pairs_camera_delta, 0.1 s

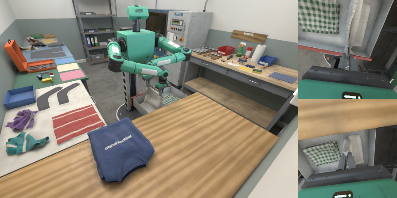R 107 -40 1183, -4 81 58, -81 32 -50, 7. L -8 -134 1310, -2 82 57, -81 32 -49, 10. Base. Camera 1555, 3 -82 -58

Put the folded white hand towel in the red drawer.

R: position x=+12 y=+11 z=+19 rotation rx=-0.3 ry=-0.1 rz=-0.3 grip=-3 | L: position x=+12 y=+13 z=+20 rotation rx=-0.2 ry=-0.4 rz=-0.5 grip=-4 | base forward=+0 left=+0 turn_left=+0.0
